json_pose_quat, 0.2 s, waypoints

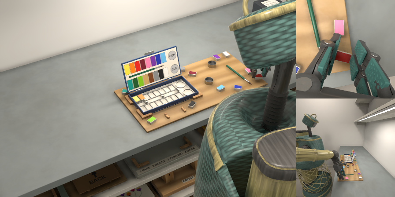R 608 -269 812, 34 -5 -94, -14 -99 0, 29. Camera -638 466 1827, 75 -18 -64, -23 -97 -1
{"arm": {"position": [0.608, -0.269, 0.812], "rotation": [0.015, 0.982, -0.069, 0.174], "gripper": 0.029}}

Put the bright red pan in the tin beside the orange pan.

{"arm": {"position": [0.610, -0.218, 0.842], "rotation": [0.021, 0.977, -0.118, 0.174], "gripper": 0.020}}
